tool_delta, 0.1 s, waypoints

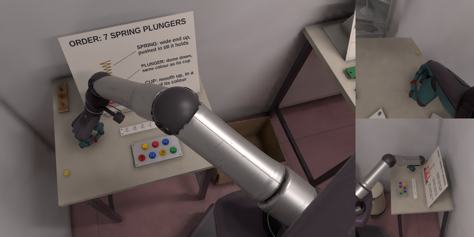R -307 886 383, 0 100 0, -71 0 -70, 1, tips 18 34 107, 19 56 108, 6 43 71, -10 41 63, -21 39 57. Base. Camera 898, -2 88 47, 100 2 0

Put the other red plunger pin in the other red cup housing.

R511494480500500499499t499500499i501499500m500500501r500500500l501500501 B500500500
